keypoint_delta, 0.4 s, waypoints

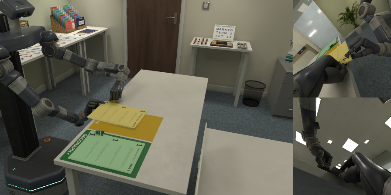R -257 723 1323, 96 -18 -20, -20 -98 -5, 0, tips 15 39 125, 16 53 126, 6 45 63, -10 43 56, -22 41 51. L -194 733 1363, -4 97 -25, 25 26 93, 0, tips 35 -65 102, 21 -42 63, 6 -40 61, -10 -37 59, -22 -37 54. Base. Camera 1490, 1 45 89, 100 -3 0

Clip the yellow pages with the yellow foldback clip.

R503501506500500496500500496t502521492i504479491m500500500r500500500l501499501 L500519497496502506496502505t500500500i500501500m499500513r500500500l500500500 B500500500
